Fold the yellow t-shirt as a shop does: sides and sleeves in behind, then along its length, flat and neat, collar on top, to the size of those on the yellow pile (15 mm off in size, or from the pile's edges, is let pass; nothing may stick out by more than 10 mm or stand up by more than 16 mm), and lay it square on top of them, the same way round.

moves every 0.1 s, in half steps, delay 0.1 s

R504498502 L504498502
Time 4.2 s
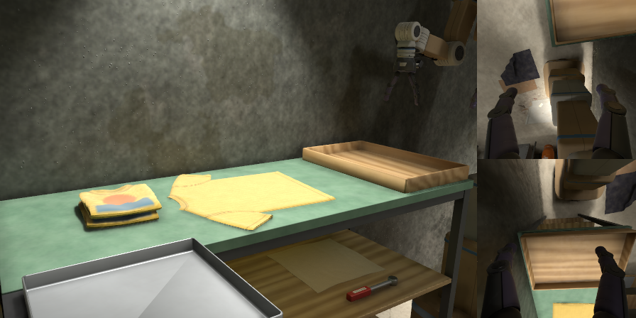C515 R649544639500600500542500409126t500426646i500574647e707503674 L698543577500600500458500591126t500575646i500426647e763504566

B500502500
B501508500
L505500496 B502516500
B503524500
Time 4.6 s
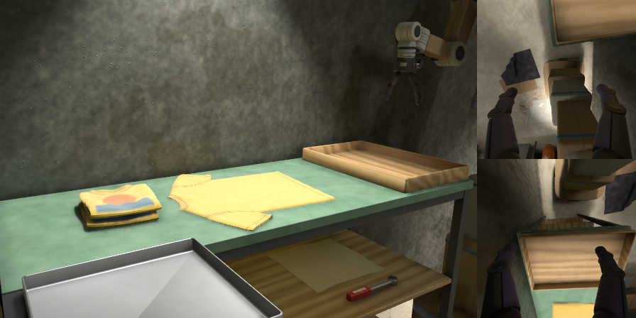C515 R649544637500600500542500409126t500426646i500574647e707503673 L698543575500600500458500591126t500575646i500426647e764504565

B504533500
B505539500
R504498499 B506546500
B506553499
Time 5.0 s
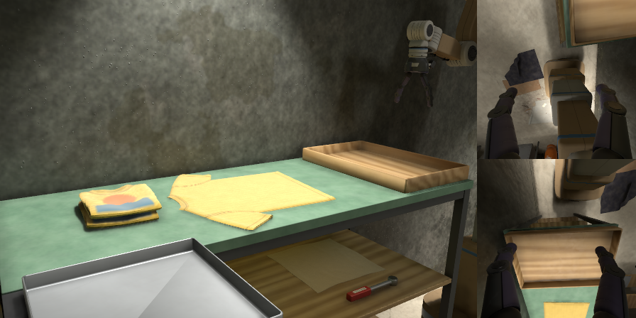C515 R654544622500600500542500409126t500426646i500574647e711503660 L703543560500600500458500591126t500575646i500426647e769505552

B507558499
B508561500
B508566500
B508569500
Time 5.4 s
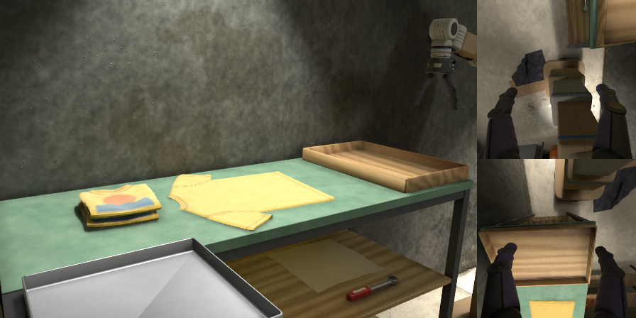C515 R663544598500600500542500409126t500426646i500574647e718502636 L712543536500600500458500591126t500575646i500426647e775504529

B509571499
B509570499
B508569500
B508569500
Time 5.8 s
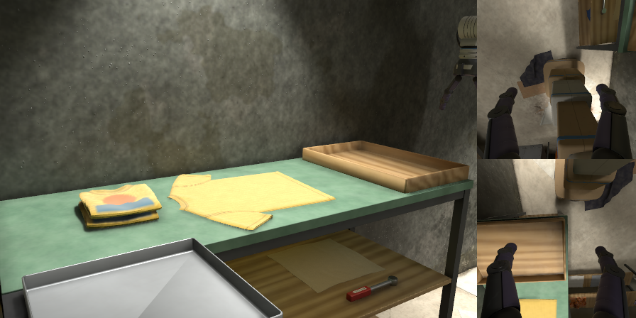C515 R672544569500600500542500409126t500426646i500574647e727502607 L721543506500600500458500591126t500575646i500426647e784504500

B508565499
B508562499
B507558500
B506554499
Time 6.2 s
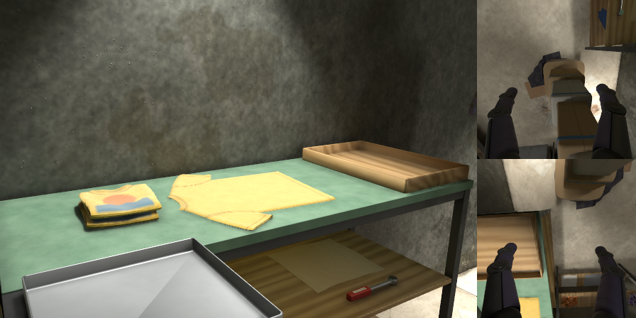C515 R680544541501600500542500409126t500426646i500574647e736502580 L728543479501600501458500591126t500575646i500426647e793504472

B506548499
B505539500
B503532500
B502525500
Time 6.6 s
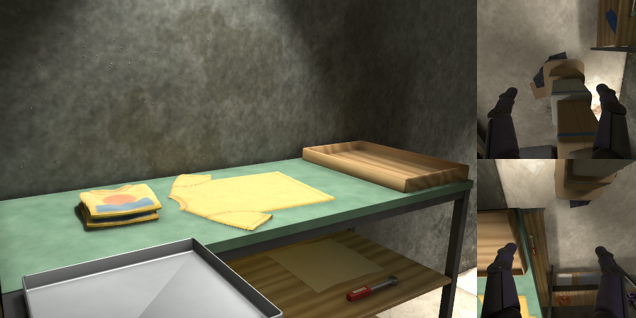C515 R688543522500600500542500409126t500426646i500574647e747504558 L737543460500600501458499591126t500575646i500426647e803505449

B502517500
B502509500
hold
B502502498
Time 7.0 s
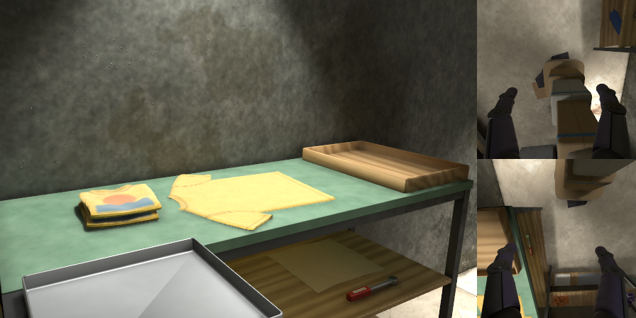C515 R688544517500600500542500409126t500426646i500574647e748503553 L737543455500600501458500591126t500575646i500426647e804505444

B505504494
B508506491
B510508489
B513511486
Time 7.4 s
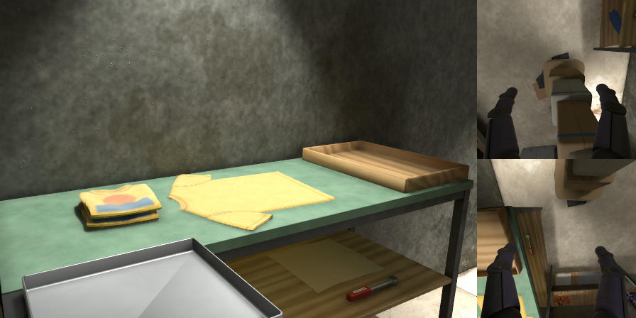C515 R687544517500600500540500408126t500426646i500574647e747503552 L735543454500600500460500592126t500575646i500426647e802505442

B515513483
B518515481
B520517478
B523520475
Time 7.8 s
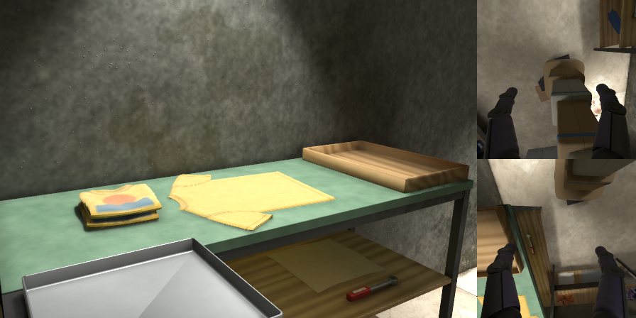C515 R684544515500600500535500406126t500426646i500574647e746503547 L728543449500600500465500594126t500575646i500426647e795505434

B525522473
B527523471
B530525468
B531526466
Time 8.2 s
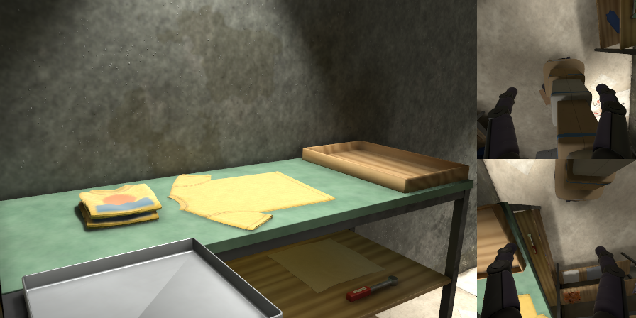C515 R678544512500600500527500404126t500426646i500574647e743503539 L717543443500600500473500596126t500575646i500426647e782505423

B533527464
B536530462
B537531461
B539532458
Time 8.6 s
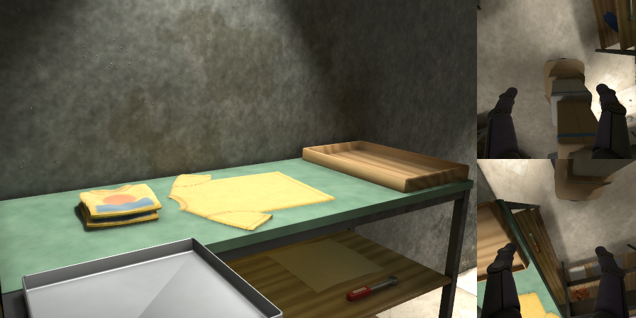C515 R671544509500600500516500401126t500426646i500574647e738503528 L701543436500600500484500599126t500575646i500426647e765505409

B540533457
B541535455
B542535454
B544536453
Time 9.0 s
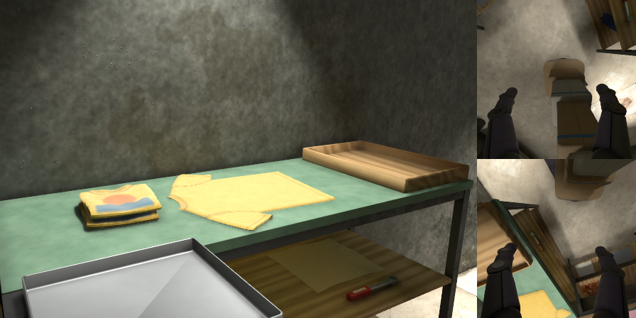C515 R664543506500600500503500400126t500426646i500574647e730503517 L684543429500600500497500600126t500575646i500426647e741504395

B547538451
B547538450
B547538450
B548539448
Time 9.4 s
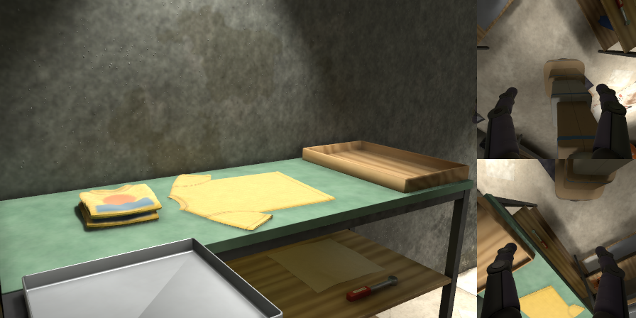C515 R650544504500600500488500401126t500426646i500574647e718502505 L659544425501600500512500599126t500575646i500426647e712504384

B548539448
B550540447
B549540449
B549540448
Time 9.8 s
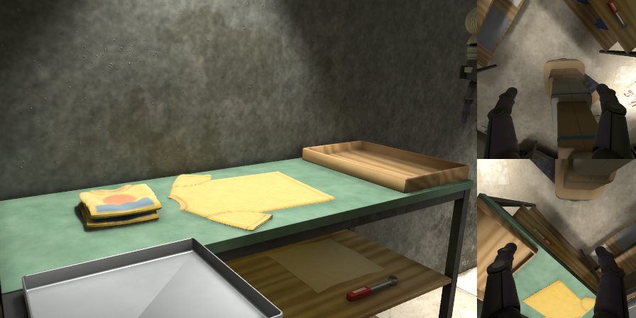C515 R639544504500600500472500404126t500426646i500574647e706502495 L635543425500600500528500596126t500575646i500426647e681504376

B549540447
B548539448
B548539449
B548540449
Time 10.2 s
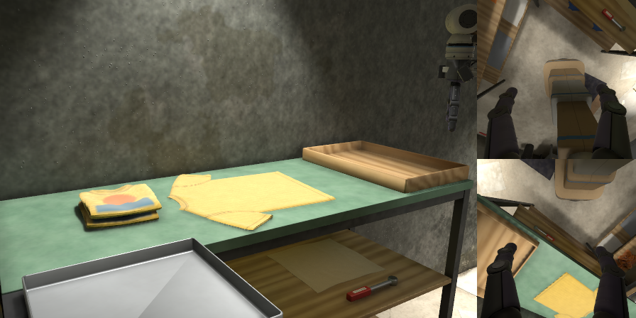C515 R627544506500600500458500409126t500426646i500574647e692502486 L611543429500600500542500591126t500575646i500426647e648504373

B549540448
B546537451
B546537451
B545537452
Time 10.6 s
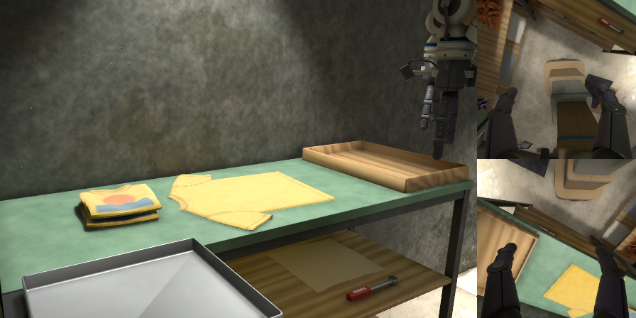C515 R616544510500600500444500417126t500426646i500574647e677502480 L588543436500600500556500583126t500575646i500426647e617504375

B544536453
B542534456
B541534456
B539533457
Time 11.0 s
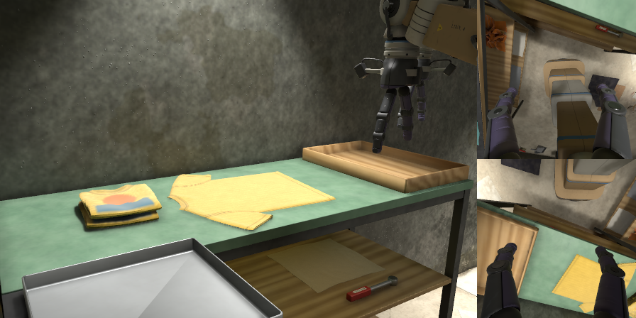C515 R607544514500600500433500426126t500426646i500574647e663502477 L569543445500600500567500574126t500575646i500426647e588504381

B537531460
B537530461
B534528463
B531526466
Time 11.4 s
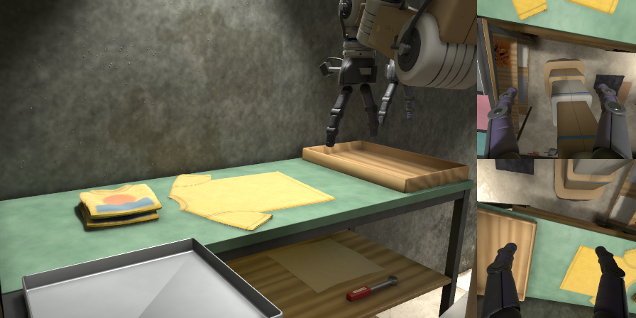C515 R600544520500600500425500434126t500426646i500574647e650502475 L553543455500600500575500566126t500575646i500426647e564504390

B530525468
B527523471
B524521473
B523519475
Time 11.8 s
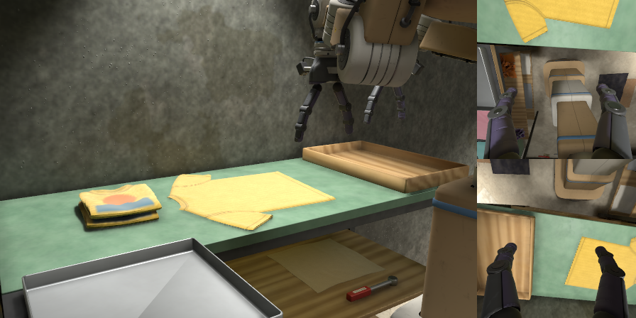C515 R594544524500600500419500442126t500426646i500574647e640502475 L542543465500600500581500558126t500575646i500426647e546504399

B520517478
B518516480
B515514484
B514512486
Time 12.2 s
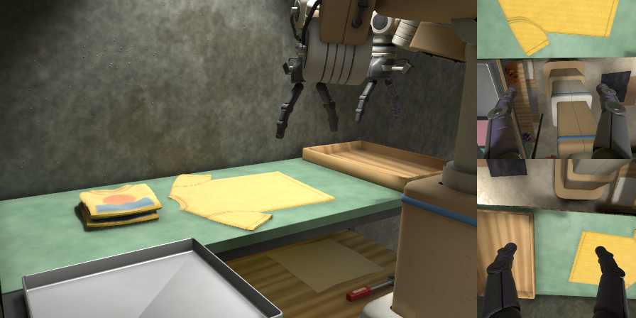C515 R591544528500600500415500447126t500426646i500574647e633502476 L535543472500600500585500553126t500575646i500426647e534504406

B511509488
B508507491
B505505494
B503502497
